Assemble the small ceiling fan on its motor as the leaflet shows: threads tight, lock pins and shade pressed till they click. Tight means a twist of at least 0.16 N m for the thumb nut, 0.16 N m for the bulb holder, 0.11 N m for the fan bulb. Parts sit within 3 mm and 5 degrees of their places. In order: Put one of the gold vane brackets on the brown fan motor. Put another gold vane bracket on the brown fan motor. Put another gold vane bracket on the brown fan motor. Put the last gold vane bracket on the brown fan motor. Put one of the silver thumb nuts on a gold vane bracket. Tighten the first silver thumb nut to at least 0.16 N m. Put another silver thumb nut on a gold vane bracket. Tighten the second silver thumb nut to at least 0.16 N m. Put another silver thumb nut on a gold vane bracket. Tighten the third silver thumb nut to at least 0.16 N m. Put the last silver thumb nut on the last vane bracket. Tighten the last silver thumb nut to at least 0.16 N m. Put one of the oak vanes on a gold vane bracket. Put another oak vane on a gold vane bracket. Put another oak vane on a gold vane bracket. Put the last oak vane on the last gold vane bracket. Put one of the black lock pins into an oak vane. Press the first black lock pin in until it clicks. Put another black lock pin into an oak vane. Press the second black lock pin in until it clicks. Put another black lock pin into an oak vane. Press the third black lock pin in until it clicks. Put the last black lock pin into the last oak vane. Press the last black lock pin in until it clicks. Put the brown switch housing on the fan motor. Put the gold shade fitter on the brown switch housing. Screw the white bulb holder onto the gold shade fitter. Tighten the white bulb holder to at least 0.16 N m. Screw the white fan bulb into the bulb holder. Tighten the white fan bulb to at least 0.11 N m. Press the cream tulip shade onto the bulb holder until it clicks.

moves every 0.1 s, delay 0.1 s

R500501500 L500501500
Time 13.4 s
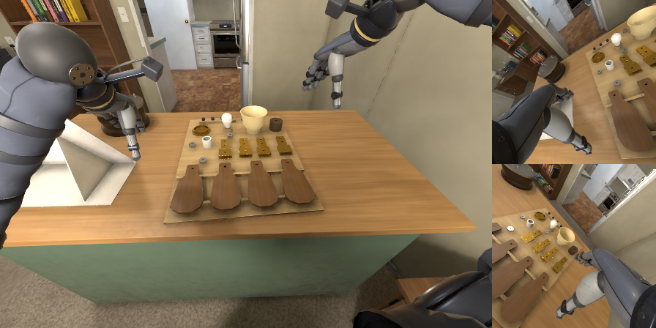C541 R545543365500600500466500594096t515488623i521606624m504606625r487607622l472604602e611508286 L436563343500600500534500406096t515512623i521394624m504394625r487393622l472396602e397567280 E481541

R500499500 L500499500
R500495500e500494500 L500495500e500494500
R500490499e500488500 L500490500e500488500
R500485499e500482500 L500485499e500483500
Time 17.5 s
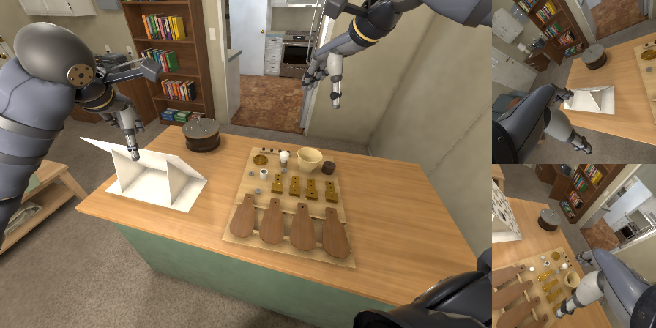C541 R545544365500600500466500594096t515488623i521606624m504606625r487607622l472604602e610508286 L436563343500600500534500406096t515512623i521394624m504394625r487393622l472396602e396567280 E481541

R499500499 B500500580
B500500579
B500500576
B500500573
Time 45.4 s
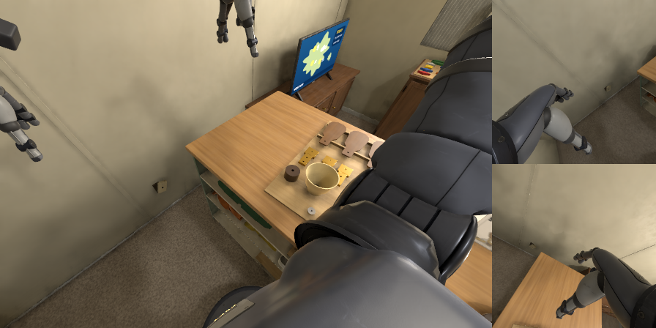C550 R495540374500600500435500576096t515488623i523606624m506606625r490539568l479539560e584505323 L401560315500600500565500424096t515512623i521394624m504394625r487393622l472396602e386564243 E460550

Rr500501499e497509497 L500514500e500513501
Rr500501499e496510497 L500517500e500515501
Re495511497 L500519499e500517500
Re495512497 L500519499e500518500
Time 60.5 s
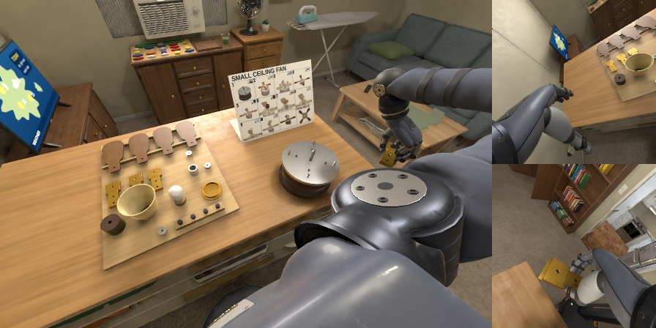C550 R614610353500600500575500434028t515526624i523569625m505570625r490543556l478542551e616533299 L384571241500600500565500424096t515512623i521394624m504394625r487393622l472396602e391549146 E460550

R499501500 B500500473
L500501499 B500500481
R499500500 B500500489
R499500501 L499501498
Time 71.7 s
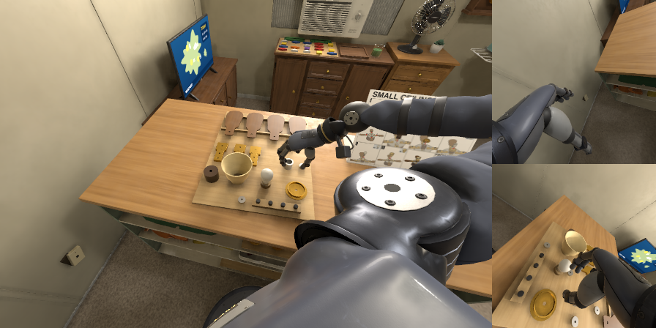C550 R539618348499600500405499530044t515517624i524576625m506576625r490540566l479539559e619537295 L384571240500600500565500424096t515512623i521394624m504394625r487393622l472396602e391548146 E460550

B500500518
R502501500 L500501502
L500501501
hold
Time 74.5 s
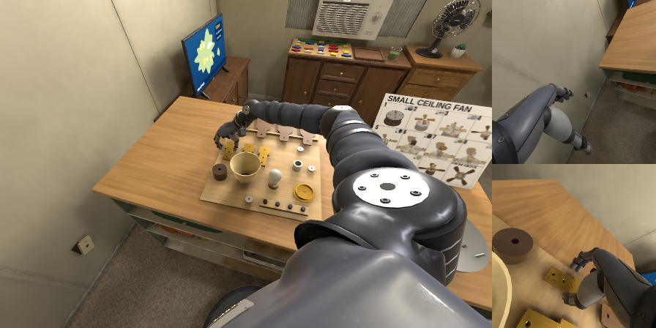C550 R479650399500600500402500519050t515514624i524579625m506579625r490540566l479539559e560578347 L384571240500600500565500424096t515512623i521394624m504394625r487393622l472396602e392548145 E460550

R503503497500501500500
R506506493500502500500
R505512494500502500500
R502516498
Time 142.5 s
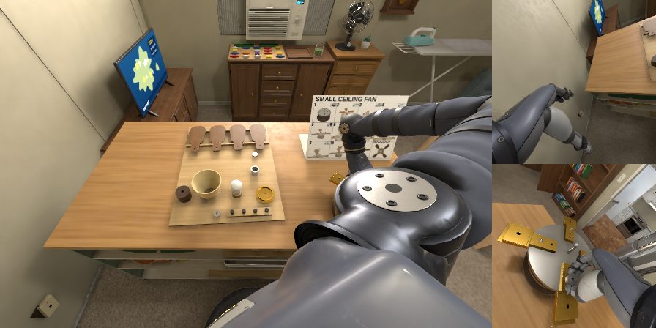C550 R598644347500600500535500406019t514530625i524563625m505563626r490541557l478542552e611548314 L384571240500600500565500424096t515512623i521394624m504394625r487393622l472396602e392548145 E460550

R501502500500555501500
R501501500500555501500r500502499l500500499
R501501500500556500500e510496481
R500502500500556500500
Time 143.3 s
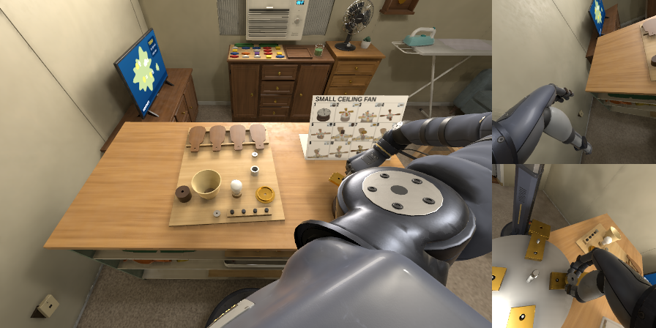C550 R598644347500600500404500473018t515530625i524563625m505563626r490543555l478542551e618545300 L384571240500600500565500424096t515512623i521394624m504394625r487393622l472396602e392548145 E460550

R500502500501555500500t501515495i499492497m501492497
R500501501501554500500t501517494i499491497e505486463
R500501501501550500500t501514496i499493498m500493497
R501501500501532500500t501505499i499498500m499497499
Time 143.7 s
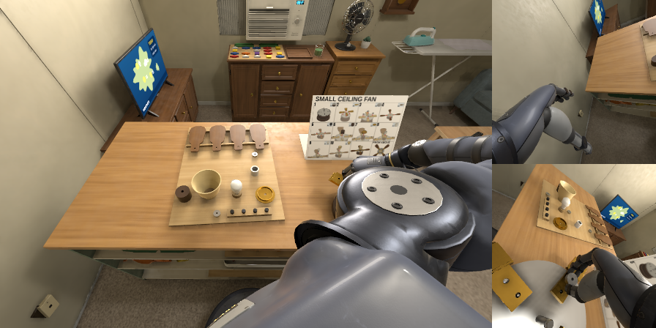C550 R598644347500600500415500552019t515529625i524563625m506563626r490543555l478542551e621539284 L384571240500600500565500424096t515512623i521394624m504394625r487393622l472396602e392548145 E460550

Rt501500500i499501500m499501500
Rt501498500i499502500m500502500
R501502501500500500500t501497500i500504500m500503500
Rt500496500i500504500m500504500
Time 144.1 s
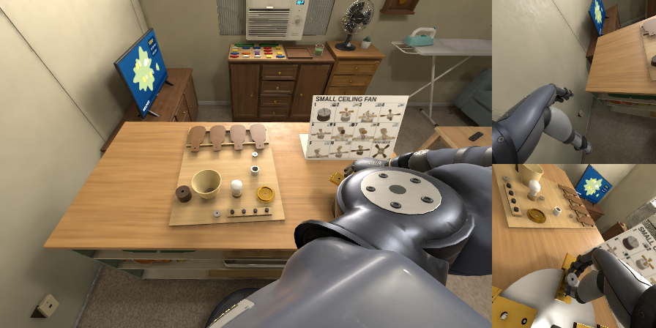C550 R598644347500600500433500574022t515527625i524565626m505565626r490543555l478542551e621537280 L384571240500600500565500424096t515512623i521394624m504394625r487393622l472396602e392548145 E460550

R500501500t500493500i500508500m500507500r500498504l500499504
Rt500495500i500505500l500499503
Rm501503500r500498507l501498505
Rr500500504l500500503
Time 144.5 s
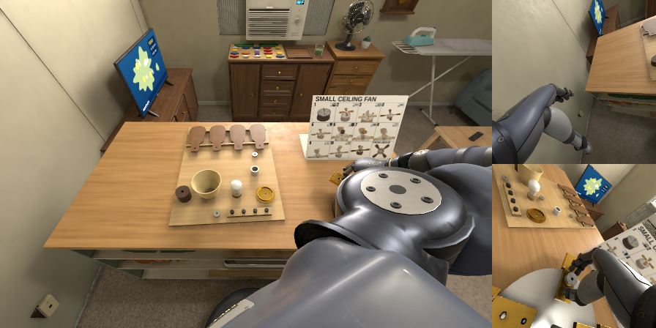C550 R598644347500600500433500574035t515521625i524572626m505572626r490541559l478541553e621537280 L384571240500600500565500424096t515512623i521394624m504394625r487393622l472396602e392548145 E460550

Rr500500502l500501503
Rr500500502l500500503
Rt500501500r500500502l500500502
Rr500500502
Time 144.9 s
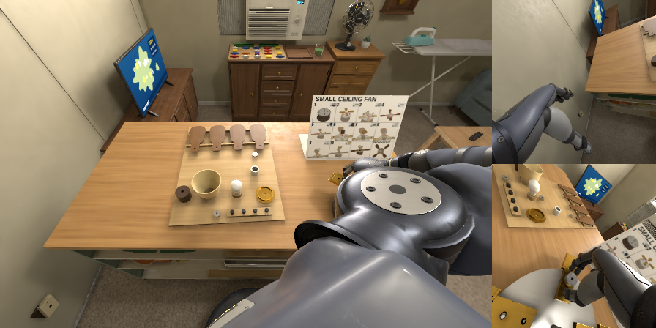C550 R598644347500600500433500574037t515521625i524573626m506572626r490541563l478540558e621537280 L384571240500600500565500424096t515512623i521394624m504394625r487393622l472396602e392548145 E460550

Rr500500502l501499501
R500501500500496500500
R500501500500477500500r500499501
R499501500500456500500e500514520
R500501501500447499500
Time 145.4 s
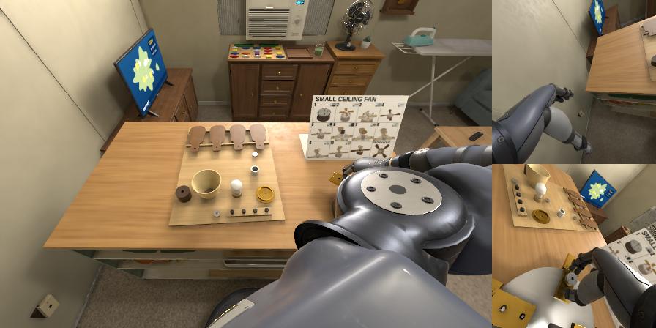C550 R598644347500600500423500564036t515522625i524573626m506572626r490541566l479539559e621538282 L384571240500600500565500424096t515512623i521394624m504394625r487393622l472396602e392548145 E460550

R501502501499445499500
R500502500499445500500e491512539
R499501500499445500500
R499500500500444500500
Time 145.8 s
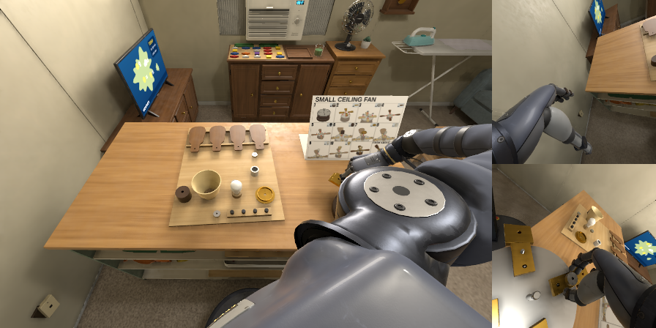C550 R598645347500600501401500489036t515522625i524573626m506572626r490540566l479539559e619544296 L384571240500600500565500424096t515512623i521394624m504394625r487393622l472396602e392548144 E460550

R500501499499444500500e487508532
R500502499499445499500
R500502501500445499500
R500501500500444499500
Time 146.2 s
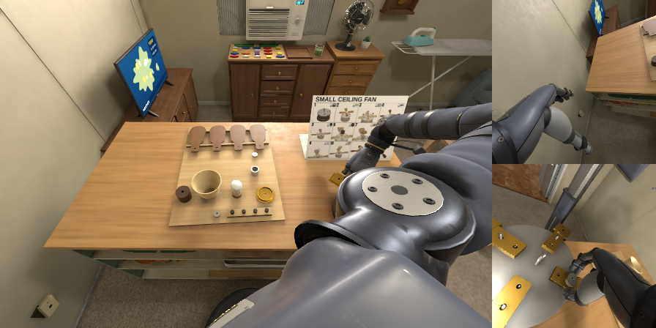C550 R598644347500600501441500419036t515522625i524573626m506572626r490540566l479539559e614547309 L384571240500600500565500424096t515512623i521394624m504394625r487393622l472396602e392548145 E460550

R500501500499444500500e494504511
R500501500499445500500
R499501500500445499500
R499501500501445499500
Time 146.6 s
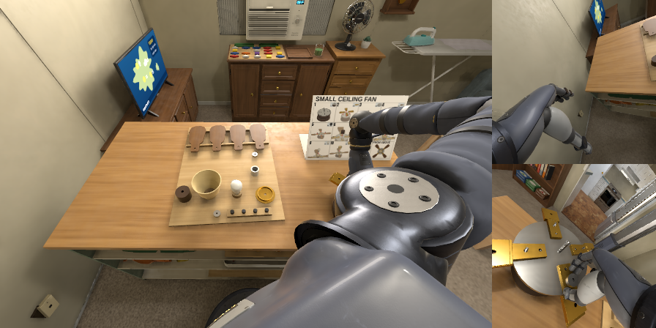C550 R599644347499600500519500402036t515522625i524573626m506572626r490540566l479539559e611548314 L384571240500600500565500424096t515512623i521394624m504394625r487393622l472396602e392548145 E460550

R500501500500445500500e504495493
R500501500500445500500
R499501501500445500500
R499501500500445500500
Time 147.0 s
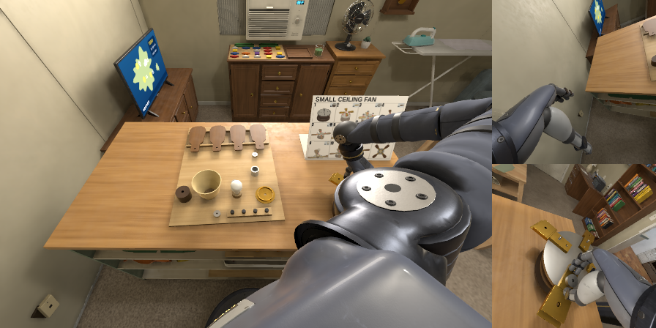C550 R599644347499600500585500448036t515522625i524573626m506572626r490540566l479539559e612546312 L384571240500600500565500424096t515512623i521394624m504394625r487393622l472396602e392548145 E460550

R499501500501446500500e508483479
R500501499501446500500
R500501499501449500500t500505500i500495500m500494500
R500501499500468500500t500506500i500494500
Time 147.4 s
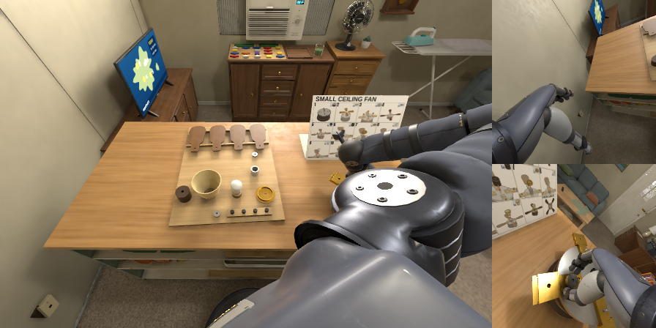C550 R598644347500600500596500528036t515522625i524573626m506572626r490540566l479539559e615538304 L384571240500600500565500424096t515512623i521394624m504394625r487393622l472396602e392548145 E460550

R499501499500489500500t500506500i500494500m500493500
Rt500505500i500494500m500493500
Rt500505500i500494500m500493500
Rt500500499i500494500m500499499
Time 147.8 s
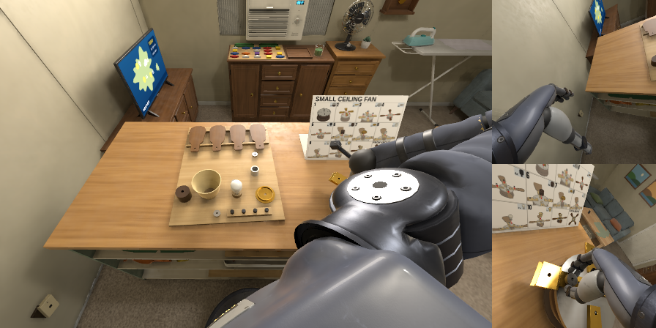C550 R598644347500600499584500554023t515527625i524566626m506565626r490540566l479539559e615534302 L384571240500600500565500424096t515512623i521394624m504394625r487393622l472396602e392548145 E460550

Rt500506498i499497499m500496498
Rt501514496i499495498m500493497r500501498l500500498
Rt502517496i499494498m500492497r500500497
Ri499493498r500500497l501500497
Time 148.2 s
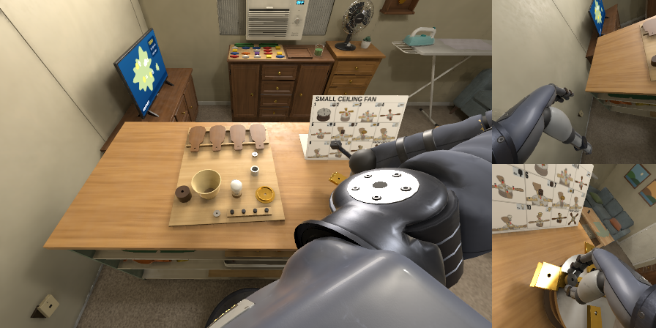C550 R598644347500600500585500553020t515528624i524563626m506563626r490540565l479539558e615534302 L384571240500600500565500424096t515512623i521394624m504394625r487393622l472396602e392548145 E460550

R500501500500503500500r500500497
R501501501500523500500r500500497l501501498e500511507
R501501501500544500500m499492497r500500497l501501498
R501501501500553500500t502517495r500500497l500500498
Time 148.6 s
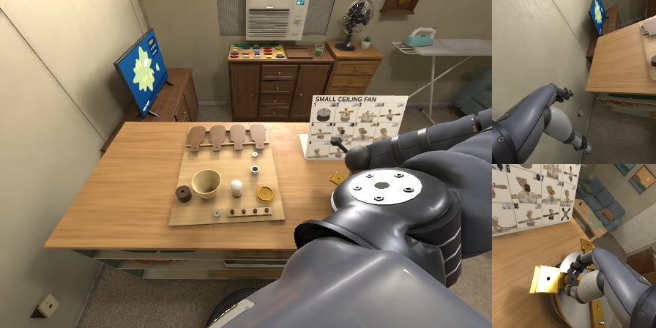C550 R598644347500600500595500533020t515528625i524563626m507563626r490540561l479540555e615536303 L384571240500600500565500424096t515512623i521394624m504394625r487393622l472396602e392548145 E460550

R501501501500555500500t502519494i498492497m499491496l500500498e495520517
R501501500500556500500t503521494i498491497m500490496r500501497l500500498
R501501500499556500500t504521493l500501498
R501501500499555500500
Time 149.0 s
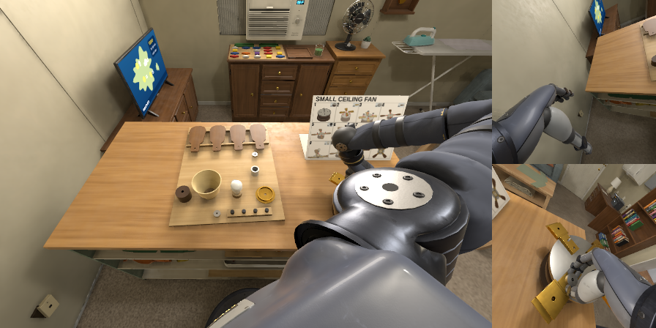C550 R598644347500600500589501453019t514529624i524563625m506562626r490541558l479540553e613545310 L384571240500600500565500424096t515512623i521394624m504394625r487393622l472396602e392548145 E460550

R501501500500555500500r499501499l500501499
R501501500500556500500e499507503
R501501500500556500500
R501501500500556500500i499490497r500502499l500501499
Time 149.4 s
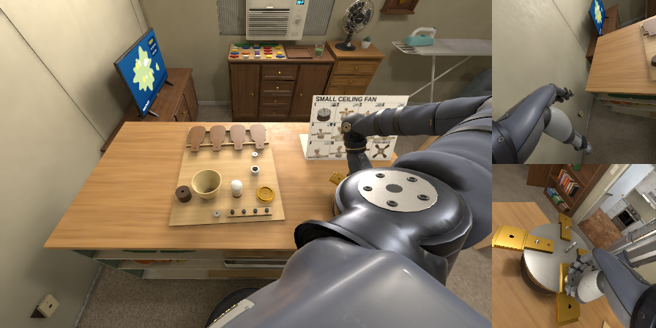C550 R598644347500600500526500403019t514529624i524563625m506563626r490542557l478541551e611548314 L384571240500600500565500424096t515512623i521394624m504394625r487393622l472396602e392548145 E460550

R501501500500556500500
R501501500500556500500e508498486
R501501500500556500500
R501501500501556500500
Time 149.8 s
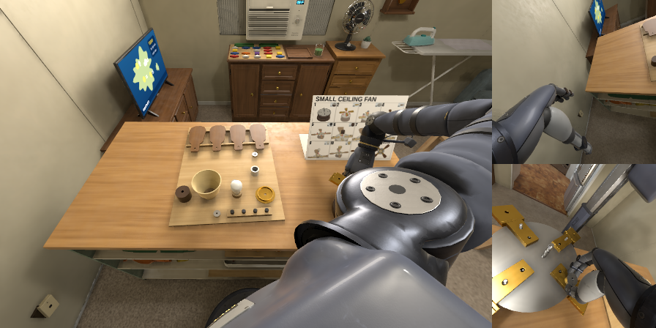C550 R598644347500600500447500415019t515529624i525563626m506562626r490543556l478542551e612548312 L384571240500600500565500424096t515512623i521394624m504394625r487393622l472396602e392548145 E460550

R501501499501555500500e514494469
R501501499501555500500
R501501500501556501500
R501501500500556501500e511490458
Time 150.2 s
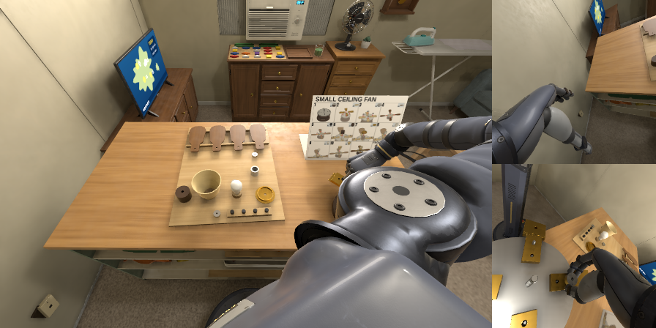C550 R598644347501600500402501482019t515529624i525563626m506562626r490543556l478542551e618545300 L384571240500600500565500424096t515512623i521394624m504394625r487393622l472396602e392548145 E460550

R500501500500555500500
R500501500501555500500
R500501500501552500500t503516496i498492498m500492497
R500501500500533500500t501505499i499497499m500497499
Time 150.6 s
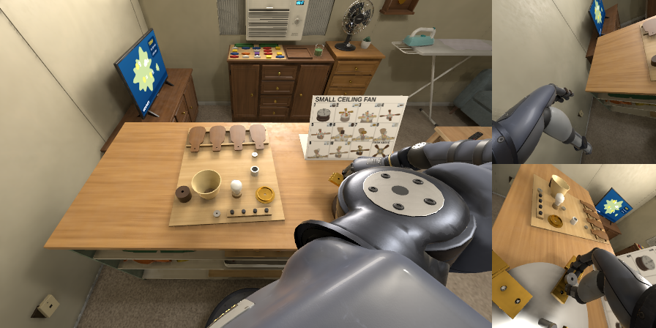C550 R598645347500600500420500560019t515529624i525563626m506562626r490543556l478542551e621540284 L384571240500600500565500424096t515512623i521394624m504394625r487393622l472396602e392548145 E460550

Rt500499500i500501500m500501500
Rt500498500i500502500m500502500
Rt500498500i500504500m500503500
Rt500497500i500504500m500504500
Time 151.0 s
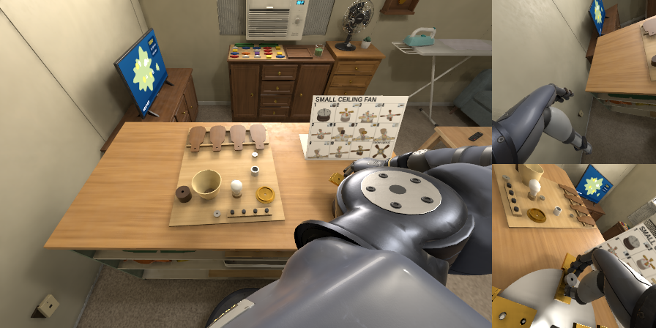C550 R598645347500600499433500574023t515526625i525565626m507564626r490543556l478542551e621537281 L384571240500600500565500424096t515512623i521394624m504394625r487393622l472396602e392548144 E460550

R500501499t500493500i500507500m500508500r500498504l500498503
Rt500496500
Ri499503500r500498507l501498506
Rr500500504l501500504
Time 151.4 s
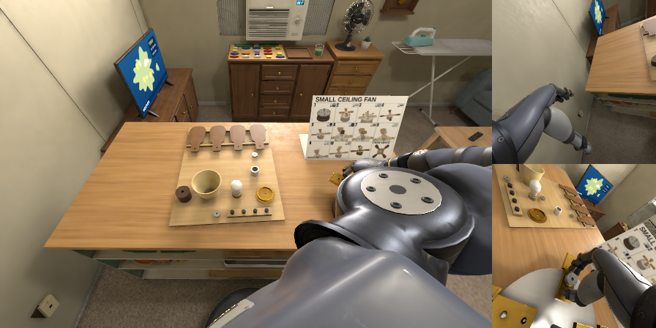C550 R598645347500600500432500574036t515521625i524572626m507572626r490541559l478540553e621537281 L384571240500600500565500424096t515512623i521394624m504394625r487393622l472396602e392548145 E460550

Rm500500499r500500504l501500502
Rl500500502
Rr500500502
Rr500500502l500500502
hold
R500501500500497500500r500499501
